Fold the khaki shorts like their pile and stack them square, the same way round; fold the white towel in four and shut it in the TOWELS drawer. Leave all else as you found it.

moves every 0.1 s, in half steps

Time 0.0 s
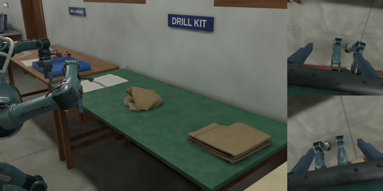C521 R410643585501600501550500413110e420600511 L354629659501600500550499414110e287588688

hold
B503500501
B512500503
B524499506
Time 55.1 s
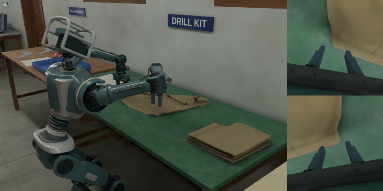C521 R511666644500600500560500420053e510609569 L457666703500600500579500438052e394604741

L500502500
R499510502 L500510500
R499522502500498500500 L500522500
R502536501500496500500 L502536501
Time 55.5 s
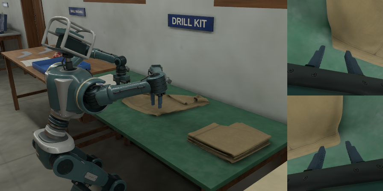C521 R511670644500600500561500420053e510610569 L457670703500600500579500438052e394605741

R502544501500496500500 L502544501
R502548501500496500500 L502548501
R502548501501494498500 L502548501500502500500
R501540503 L502540501
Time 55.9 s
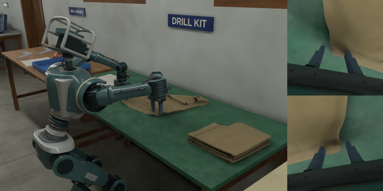C521 R512680644500600500563500423053e511614570 L457680703500600500578500438052e396610742

R500528500500498500500 L500528500
R500514500 L500514500
hold
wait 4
R500502500
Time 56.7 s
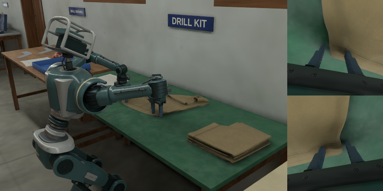C521 R512682644500600500564500423053e511616570 L457683703500600500578500438052e397612742

R500504500 L500504500
L500506500
R500504500 L500508500
R500506500 L500506500
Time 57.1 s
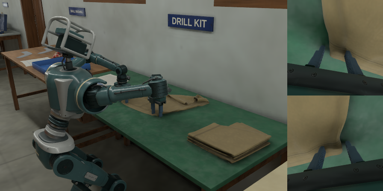C521 R512683644500600500564500423053e511616570 L457683703500600500578500438052e397612742

L500506500
R500506500500500500494 L500508500500500500494
hold
L499506502
R501506498
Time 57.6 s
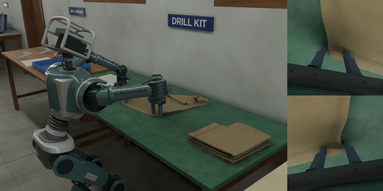C521 R512683645500600501564501423047e511616570 L458684703501600499578499438046e397612742

R501506498498500499493 L498506504501500503493
hold
R502506496498500499497 L497506503
hold
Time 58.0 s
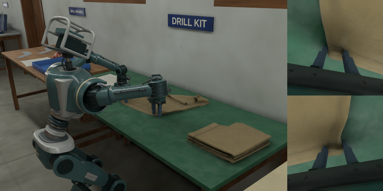C521 R512683645500600501564501423038e511616570 L458684703501600499578499437040e397613742

R503508497497500501493 L497508503501500503490
L497508503501500503490
hold
hold
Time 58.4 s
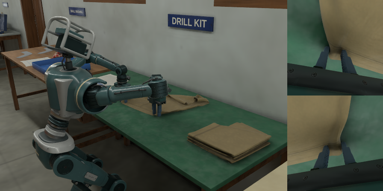C521 R512683645499600501564501423032e511616570 L458684702502600499578498437031e397613742

R502506496496500498492 L496506505502498505494
hold
R503508497 L496508505501500503500
hold
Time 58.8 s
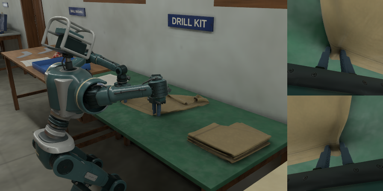C521 R511683645500600501564501423025e511616570 L458684702501600499578499437026e397613742

R504508495498502499493 L497508503501500503492
hold
L496508505503498503490
hold
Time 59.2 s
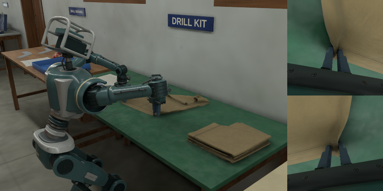C521 R511683645499600501564501423020e511616570 L458683702502600499578498438012e397613742

R505508493496500498490
R505508493496500498490
L493508506
hold
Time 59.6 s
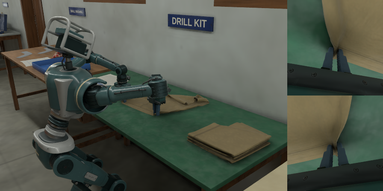C521 R511683645499600502564501423013e511616570 L458683702502600499578498438012e397612742

R505508493496502498495 L495508507500500504496
hold
L496508505
hold
R505508493496500498495
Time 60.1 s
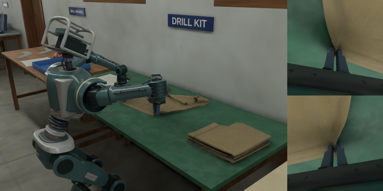C521 R511683645500600501564501423010e511616570 L458683702501600499578498438007e397613742

hold
hold
L496506505
hold
L496508505
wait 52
R505498493 L496496505
R505484493 L498482504503498503500
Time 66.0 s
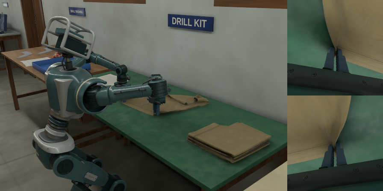C521 R511682645500600501564501423007e511616570 L458683702501600499578499438007e397612742

R503464497496502498500 L499462502505498504500
R505448498 L499446502
R506442501499500497500 L504440506504502500500
R510442502502500494500 L509442510504502495500
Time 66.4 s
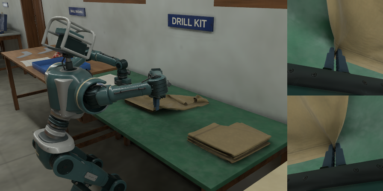C521 R511672645500600501564500423005e511613570 L459673702501600501578500438007e397608741

R512442503505502493490 L512442512503502493500e489470495
R514442504506502492500 L512442514503504493500
R514442504506502492500 L512440512504504491500
R514440504508502492500e492474492 L514440513504504491500
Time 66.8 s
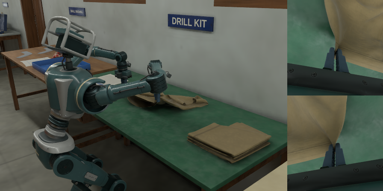C521 R513660647505600505563501423004e510608569 L462660704507600502577496436007e394602740

R514440504508502492500e491472492 L514440513506504492500
R513440505508502492500 L514440513506504492495
R513440505508502492500 L513442510504504491500
R511440505507502494500 L513440510504504491500
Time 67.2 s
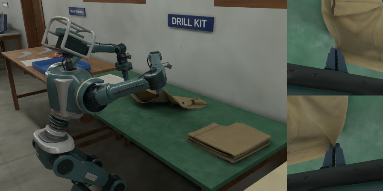C521 R516647648510599511562503422004e508603567 L465647706515599505574492433003e393598739

R511440505508502492500 L512440512504504491500
R513440505508500492500 L515440511504506491500e493474491
R513438505508500492500 L515440511504504491500
R511440505508502492500 L515440511504504491500
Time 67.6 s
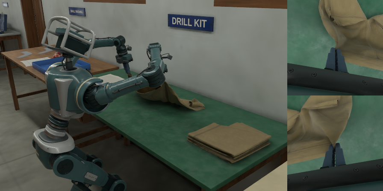C521 R518635649514598517562505422004e506599567 L469635709522597507571489431003e391593737

R511440505509502493500 L513440510504504491500
R511440505509502493500 L513440510504504491500
R511438505508502492500e488474502 L515440511502504490500
R513438505508502492500 L515440511502506490500
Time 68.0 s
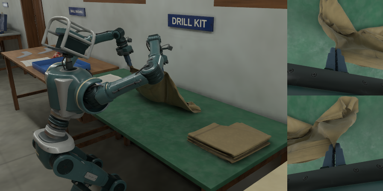C521 R520624650518596523562507421004e505595567 L471623710528596508569486429003e391590735

R510440507508502492500 L513440510504506491500
R511442505508500492500 L514440508505504489500e500476485
R511442505508500492500 L516442509504504491500e500476485
R510442507509502495500 L514442508502504490500
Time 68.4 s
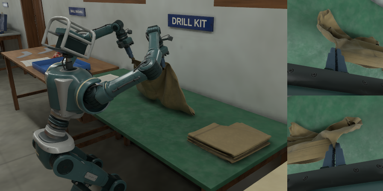C521 R522611652523593528562508422004e503591569 L475611712535593509565483426003e392585732

R508452506507502494500 L512454507503502493500
R506466502504500495500 L508466506502502494500
R502482501 L506482502502502496500
hold
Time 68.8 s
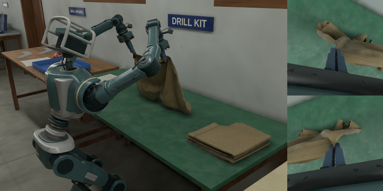C521 R523601652526591531561509422004e502588570 L477601714540591509563481424003e392583731

R500500500 L500500500
hold
hold
hold
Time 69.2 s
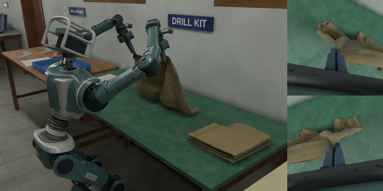C521 R523601653526591531561509422004e502588570 L477601714540591510563481424003e392583731

hold
hold
R500496500 L499498502
R500488500e499488497 L499490502e498488499
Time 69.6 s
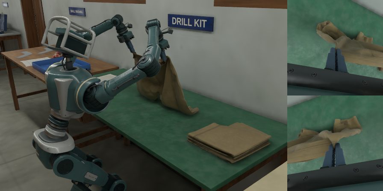C521 R523601653526591531561509422004e502588570 L477601714540591510563481424003e392583731

R500476500e499474497 L498476499e498474499
R501464498e499464497 L498462499e497464501
R501454498e498458499 L500454500e500458500
R500446500e497452501 L500446500e502454496
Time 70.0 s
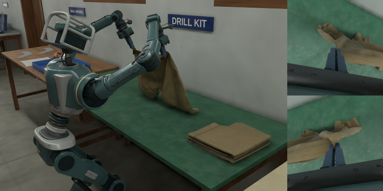C521 R523594652526591531561509422004e501581570 L477594714540591509563480424003e392576730

R498448499e497454501 L500448500e502454496
R498454499e500458500 L498454499e498458499
R500458500e501460498 L500458500e497458501
R500458500e501458498 L499458502e497458501
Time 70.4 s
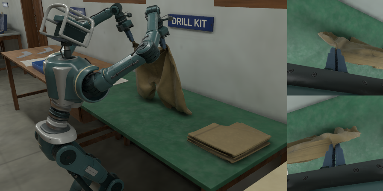C521 R523583652526591531561509422004e501571571 L477583714540591510562480424003e392566730

R500458500e499458497 L499458502e499458502
R500458500e499458497 L498460499e499458502
R500456500e501458498 L500458500e500458500
R501456498e501458498 L500456500e500458500
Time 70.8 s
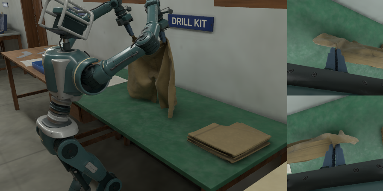C521 R523574653526591531561509422004e501562571 L477574714540591510563481424003e392557730

R500458500e501458498 L500458500e498458499
R500460500e499458497 L498460499e497458501
R500458500e499458497 L498458499e497458501
R500462500e502462496 L500462500e498460504
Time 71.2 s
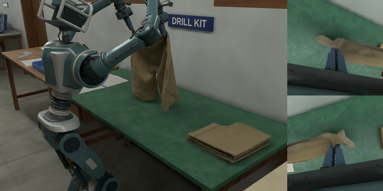C521 R523565653526591531561509422004e501552570 L477565714540591510563481424003e392547730

R501474498e502468494 L500474500e498468506
R501488498 L500488500e497482503
R500496500
hold
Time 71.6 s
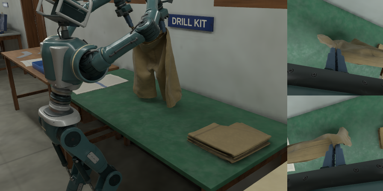C521 R523562653526591531561509422004e501548570 L477562714540591510563481424003e392543731

hold
hold
hold
hold
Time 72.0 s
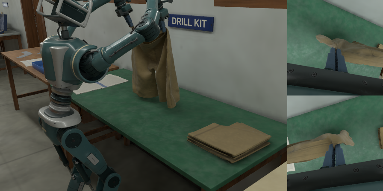C521 R523562653526591531561509422004e501548570 L477562714540591510563481424003e392543731

hold
hold
hold
hold
